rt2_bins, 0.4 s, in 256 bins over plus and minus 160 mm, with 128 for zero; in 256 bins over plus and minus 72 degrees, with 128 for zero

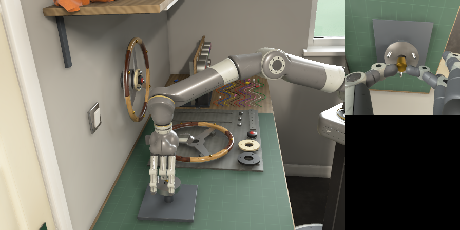R 753 -280 140, 0 -1 -100, 69 73 0, 16, tips 0 -22 158, 30 95 176, 0 17 161, -30 95 176. Base. Camera 1325 634 879, -50 -75 -43, -81 58 -6

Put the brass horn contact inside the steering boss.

0 128 127 118 130 127 128 253 128 128 128 128 128 128 128 128 128 128 128 128 128 128 128
